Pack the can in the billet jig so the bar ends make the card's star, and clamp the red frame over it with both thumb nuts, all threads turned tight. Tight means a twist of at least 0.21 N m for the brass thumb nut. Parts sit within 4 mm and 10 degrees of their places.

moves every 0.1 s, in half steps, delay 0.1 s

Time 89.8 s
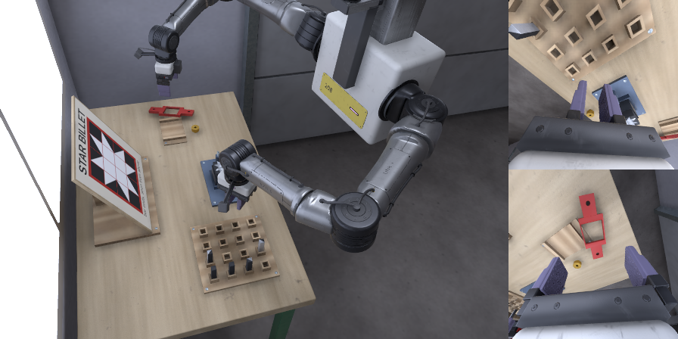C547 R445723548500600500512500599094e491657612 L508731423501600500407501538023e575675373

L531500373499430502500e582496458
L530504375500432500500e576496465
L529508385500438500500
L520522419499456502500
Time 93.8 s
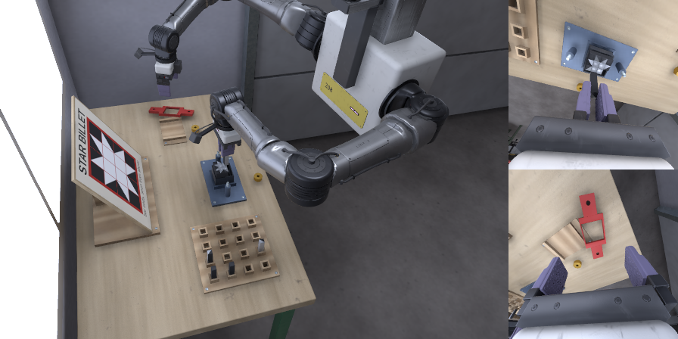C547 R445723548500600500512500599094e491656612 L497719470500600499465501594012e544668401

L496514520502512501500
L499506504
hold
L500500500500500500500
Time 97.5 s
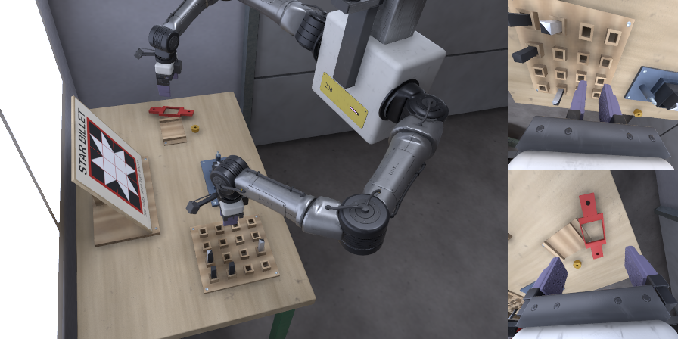C547 R445723548500600500512500599094e491656612 L502731409500600500474500596023e576673372

L516504376
L510520413
L504534450
L500528484
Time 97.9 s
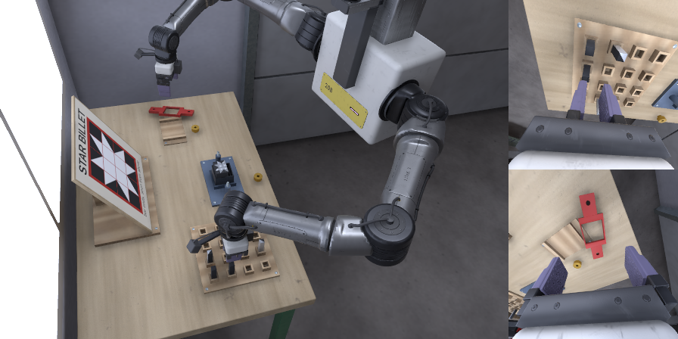C547 R445723548500600500512500599094e491657612 L504733386500600500474500596023e583674368

hold
L500500500
hold
hold
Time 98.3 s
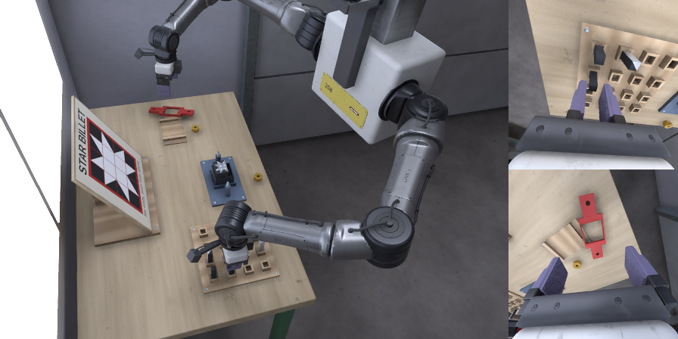C547 R445723548500600500512500599094e491656612 L504736385500600500473500596023e583675368

hold
L500510500
L498520499
L500520500
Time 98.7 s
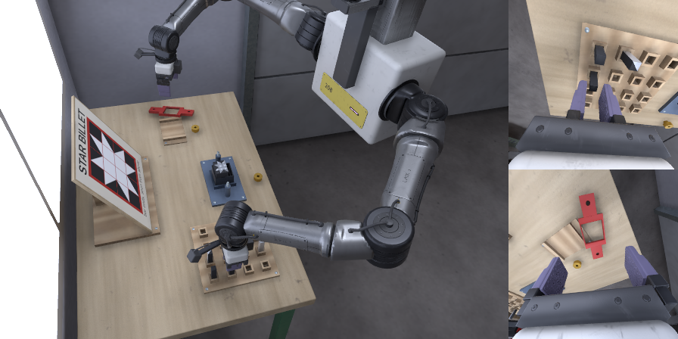C547 R445723548500600500512500599094e491656612 L504736385500600500473500596023e583675368

L500514500500500500486
hold
hold
L500500500
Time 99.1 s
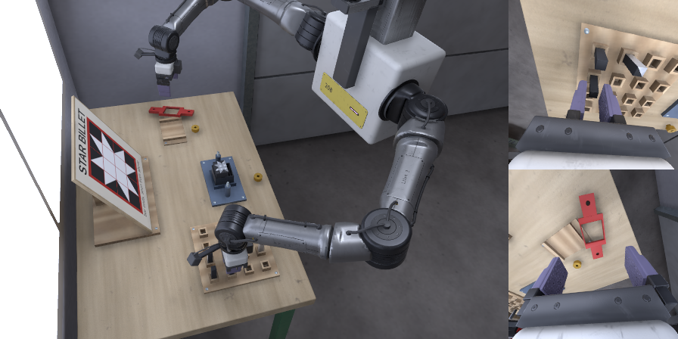C547 R445723548500600500512500599094e491657612 L504740385500600500473500596023e583677368

hold
hold
L500496500
L500478500
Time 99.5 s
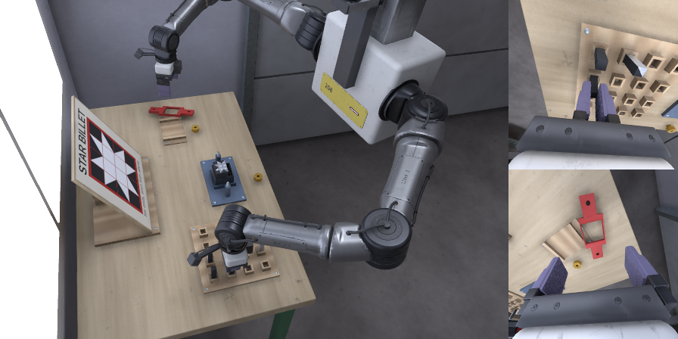C547 R445723548500600500512500599094e491657612 L504739385500600500473500596012e583677368

L499454502
L498422509
L499406526e500452497
L497418561e486454504
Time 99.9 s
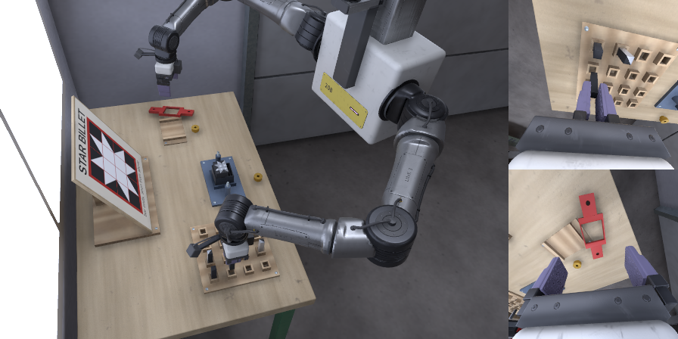C547 R445723548500600500512500599094e491656612 L504726387500600500473500596012e583670368

L495448597
L494478619
L494490625
L493500624
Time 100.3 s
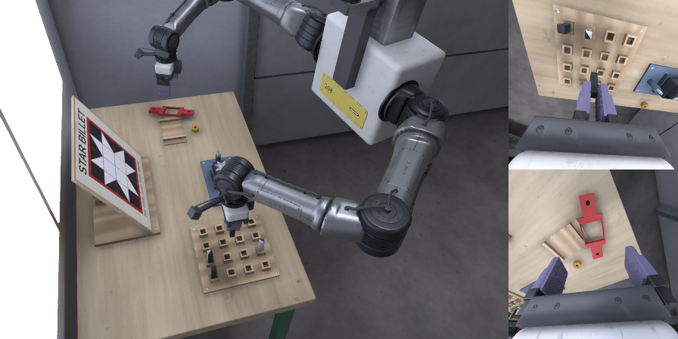C547 R445723548500600500512500599094e491657612 L503718409500600500473500596012e576667371

L496502624e440498538
L494502625e436494543
L493500624
L493500624
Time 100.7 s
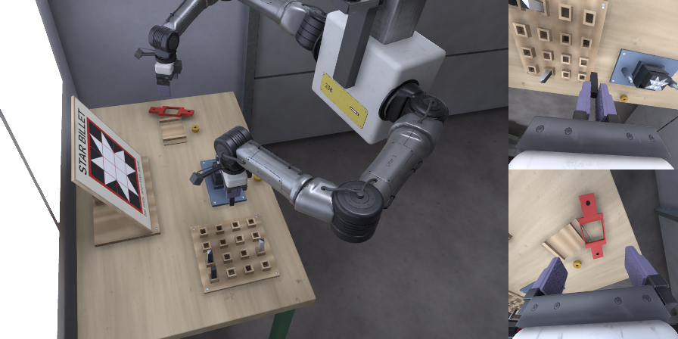C547 R445723548500600500512500599094e491657612 L502719435500600500473500596012e563666380

L496498624
L495500621
L496502611
L496510581
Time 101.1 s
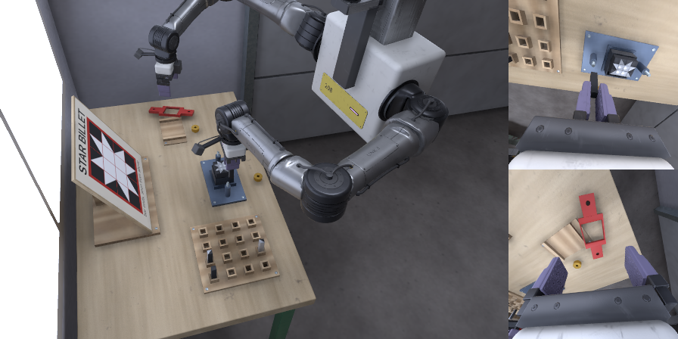C547 R445723548500600500512500599094e491657612 L502719457500600500473500596012e553667390

L498518548
L499514520
L500506506
L500500500
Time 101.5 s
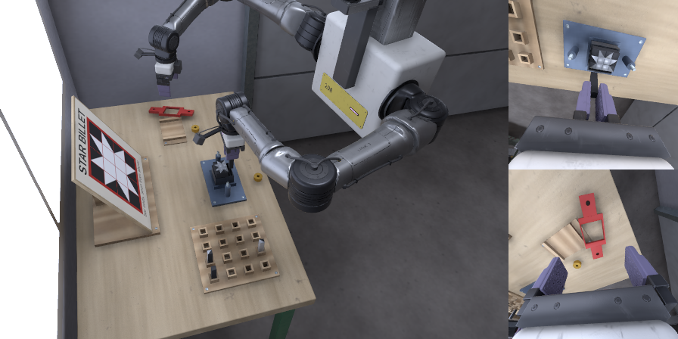C547 R445723548500600500512500599094e491657612 L501721466500600500473500596012e546670398

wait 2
L498508499498500499500
L498518499e497498503
L498526499497500500500e498504506
Re498498499 L496526499
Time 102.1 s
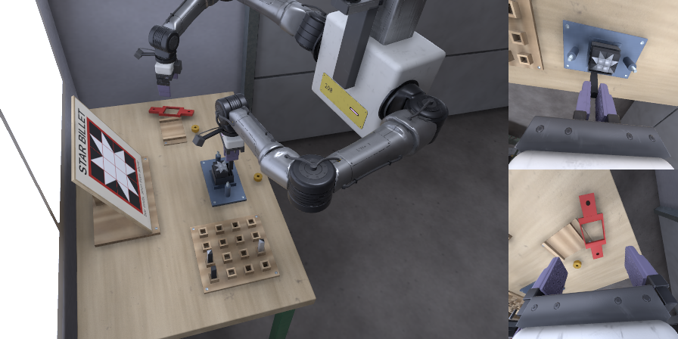C547 R445723548500600500512500599094e491657612 L501724466501600499473501596012e546670399

L496528499
L498534499
L500532500
L500536500
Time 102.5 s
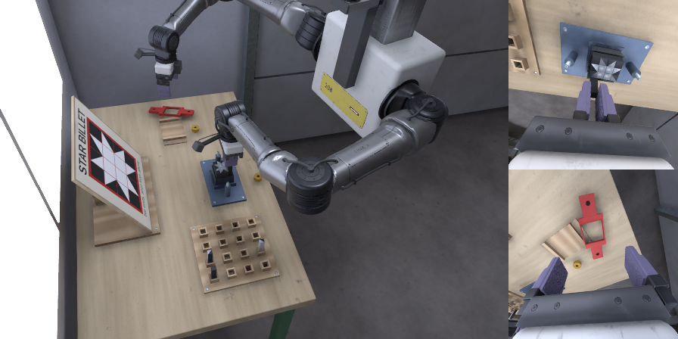C547 R445723548500600500512500599094e491657612 L501730466500600498473502596012e546674399

L500530497
L502522494
L501510496
hold
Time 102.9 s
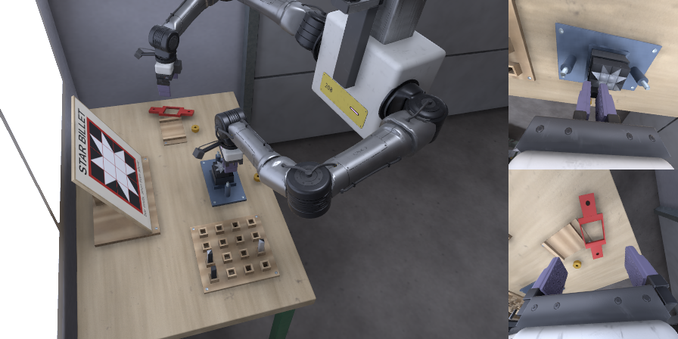C547 R445723548500600500512500599094e491657612 L501736465500600498473502596012e546677399

L500500500
hold
L500500500500500500511
hold
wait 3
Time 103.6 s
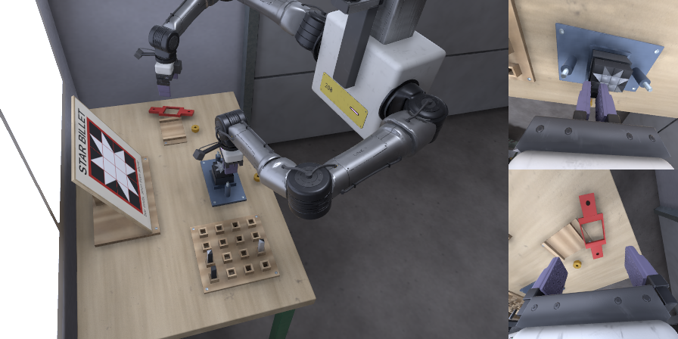C547 R445723548500600500512500599094e491657612 L501736465500600498473502596014e546677399

hold
L501498498
L502480494
L506464484
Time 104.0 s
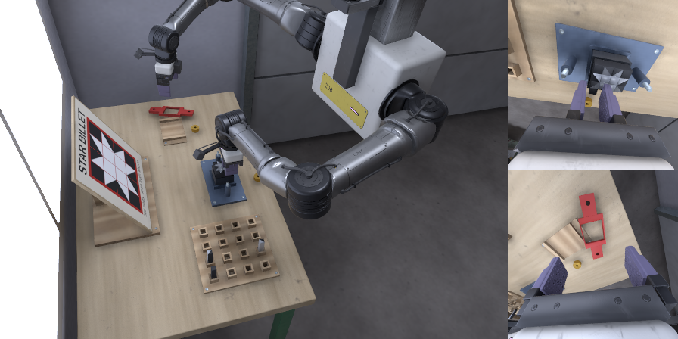C547 R445723548500600500512500599094e491657612 L501736465500600498473502596023e547677399

L519468448e531472455
L534486410e558478428
L543498387
L546500384501500498500
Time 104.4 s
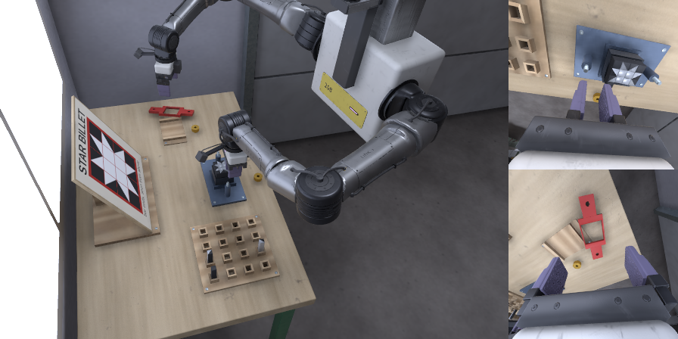C547 R445723548500600500512500599094e491657612 L506730452500600498473501596023e557672386

L546502384
L546500384
L545500382500500500500e598490437
L545500382e594486447
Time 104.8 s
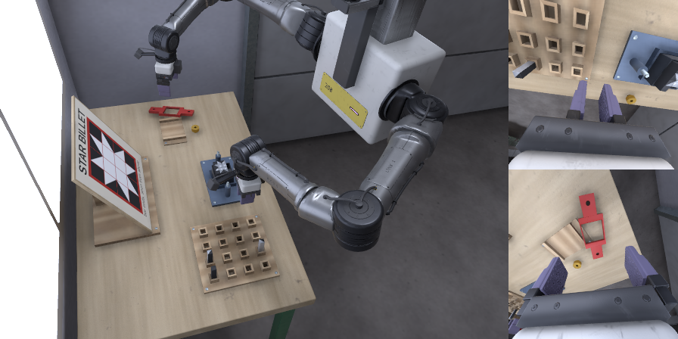C547 R445723548500600500512500599094e491657612 L515731428500600499474501596023e576672371

L543502387e592490456
L540508400e584496465
L528522429
L514534462500500500500
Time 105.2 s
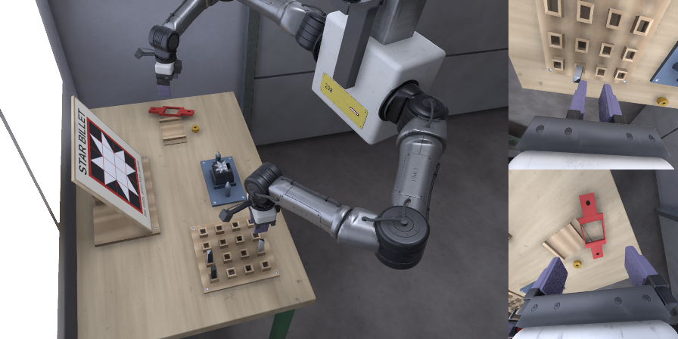C547 R445723548500600500512500599094e491657613 L523732406500600500473500596023e593671364

L505524488
L500510497
hold
L500500500
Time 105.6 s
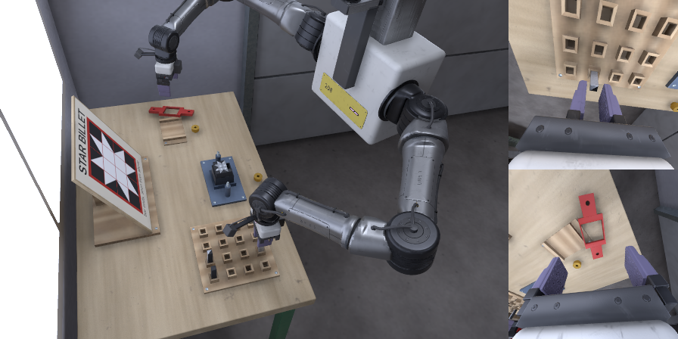C547 R445723548500600500512500599094e491657613 L524736403500600500474500596023e594672363

hold
hold
L499510502
L499520502
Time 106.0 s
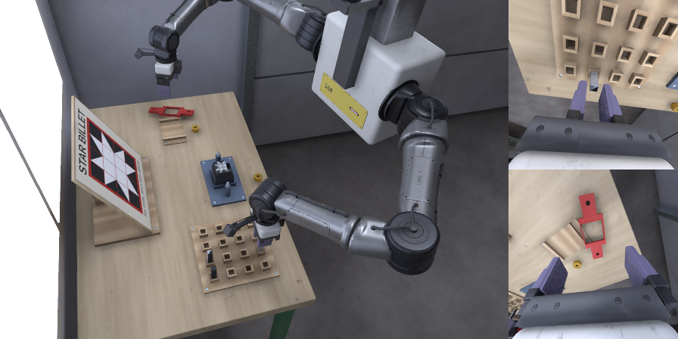C547 R445723548500600500512500599094e491657612 L524736403500600500474500596023e594673364

L502522501
L502514501500500500486
L500506500
hold
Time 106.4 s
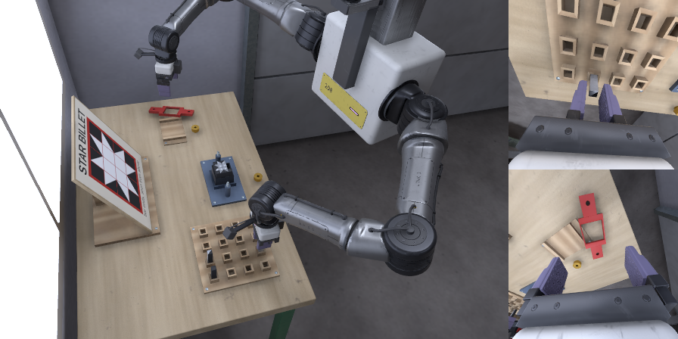C547 R445723548500600500512500599094e491657612 L524739403500600500474500596023e593674364

hold
hold
hold
hold
hold
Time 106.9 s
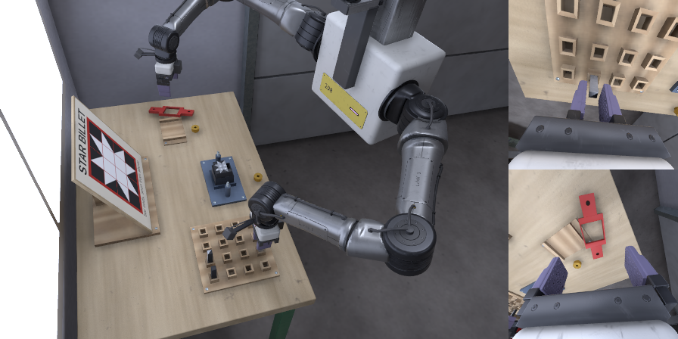C547 R445723548500600500512500599094e491657612 L524740403500600500474500596014e593674364

hold
hold
L500496500
L500478500
L499452502
